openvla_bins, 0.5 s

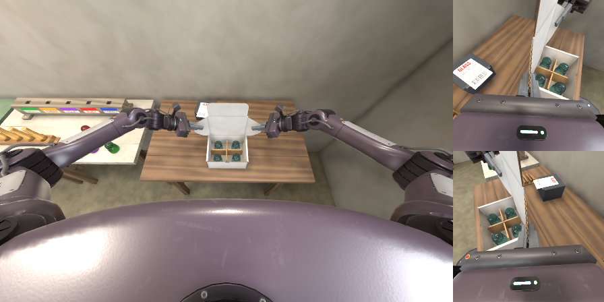R 136 -114 730, -77 0 63, 35 -83 43, 2. L -126 -117 730, 78 2 63, 34 83 -44, 2. Base. Head 0 62. Camera 770, 0 -47 -88

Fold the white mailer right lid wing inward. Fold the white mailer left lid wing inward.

122 137 122 127 164 194 0 135 137 123 129 91 61 0 128 128 128 128 128
